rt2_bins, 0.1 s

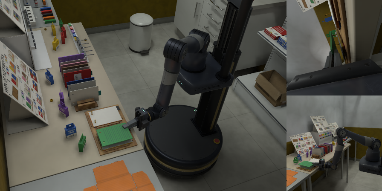R 600 320 41, 96 27 0, 0 0 -100, 4. Base. Camera 961 1247 1182, -31 -66 -68, -93 37 7

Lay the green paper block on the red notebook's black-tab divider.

0 128 128 128 128 134 128 254 128 128 128
